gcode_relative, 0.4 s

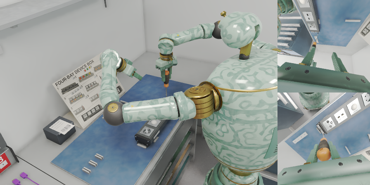R 483 77 215, 1 0 -100, -7 100 0, 33. L 512 254 285, 12 -67 -73, 98 17 0, 55. Base. Camera -416 778 904, 72 -41 -56, -54 -84 -8

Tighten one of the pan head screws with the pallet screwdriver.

T1 G91 G1 X1.1 Y0.5 Z-2.2 A0.2 B0.2 C-40.1 S0.0
